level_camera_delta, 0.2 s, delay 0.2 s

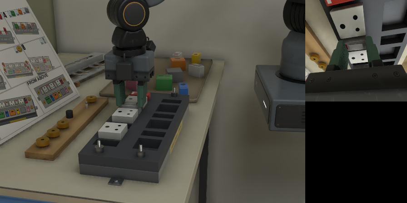R -50 310 847, 1 100 0, 97 -1 -22, 37. Base. Camera 381, 0 35 94, 100 1 0

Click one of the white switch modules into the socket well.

R497500501500500500499 B500500500
